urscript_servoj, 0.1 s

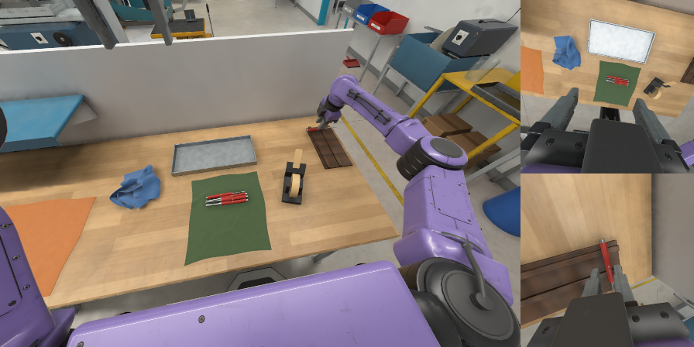R joints 86 44 94 56 -72 -85 -52, 694 -388 65, 30 0 -95, 95 -1 30, 24. L joints 144 -1 31 32 44 -151 81, 545 144 457, 0 0 -100, 0 -100 0, 94. Torso joints 711. Base. Head -10 55. Camera 121 -13 576, 56 -10 -82, -17 -98 0
servoj([1.4993, 0.7739, 1.6327, 0.9811, -1.2549, -1.4866, -0.9103]) # right
rq_move(190) # right
servoj([2.5065, -0.0154, 0.5395, 0.5608, 0.7668, -2.6381, 1.4137]) # left
rq_move(0) # left
set_torso([0.711])
set_base([0.000, 0.000, 0.0000])
set_head([-0.1735, 0.9604])

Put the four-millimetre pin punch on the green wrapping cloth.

servoj([1.4415, 0.7227, 1.6439, 0.9038, -1.3000, -1.4104, -0.9617]) # right
servoj([2.5096, -0.0133, 0.5395, 0.5664, 0.7636, -2.6333, 1.4108]) # left
set_base([0.000, 0.000, -0.0005])
